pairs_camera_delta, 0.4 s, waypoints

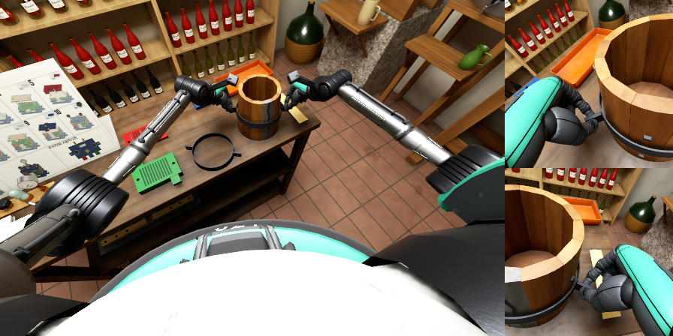R 122 -215 709, -34 45 82, -4 -88 47, 0, tips 16 43 124, 17 58 125, 7 45 63, -10 42 56, -22 42 51. L -77 -209 709, 33 43 84, 4 89 -46, 0, tips 15 -42 123, 16 -58 125, 7 -45 62, -10 -43 56, -22 -42 51. Base. Head -8 62. Camera 1458, 0 -46 -89

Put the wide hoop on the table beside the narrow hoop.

R: position x=-4 y=-52 z=-126 rotation rx=+0.0 ry=+0.0 rz=+0.0 thumb thumb_x=+3 thumb_y=+16 thumb_z=-7 index index_x=+2 index_y=-17 index_z=-7 middle middle_x=+0 middle_y=+0 middle_z=+0 ring ring_x=+0 ring_y=+1 ring_z=+0 little little_x=+0 little_y=+0 little_z=+0 | L: position x=-2 y=-53 z=-126 rotation rx=+0.0 ry=+0.2 rz=+0.4 thumb thumb_x=+2 thumb_y=-14 thumb_z=-6 index index_x=+3 index_y=+16 index_z=-6 middle middle_x=+0 middle_y=+0 middle_z=+0 ring ring_x=+0 ring_y=+0 ring_z=+0 little little_x=+0 little_y=+0 little_z=+0 | base forward=+0 left=+0 turn_left=+0.0
